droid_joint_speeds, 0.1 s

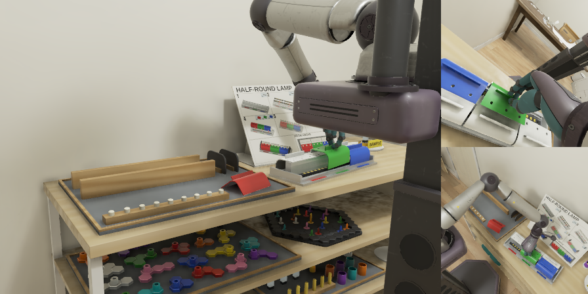R joints -2 80 -54 76 31 74 126, 425 -291 94, 0 -5 -100, -99 -11 1, 0, tips 14 39 124, 24 53 125, 6 54 125, -10 43 56, -22 42 51. Torso joints 771. Base. Camera -451 721 369, 82 -53 -22, -55 -84 1

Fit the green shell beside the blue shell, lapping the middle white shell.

[0.02, 0.04, 0.02, -0.03, 0.01, -0.02, 0.02, 1.00, 0.000, 0.000, 0.000, 0.000, 0.000, 0.000, 0.000, 0.000, 0.000, 0.000, 0.000, 0.000, 0.000, 0.000, 0.000, 0.000, 0.000, 0.000, 0.00]
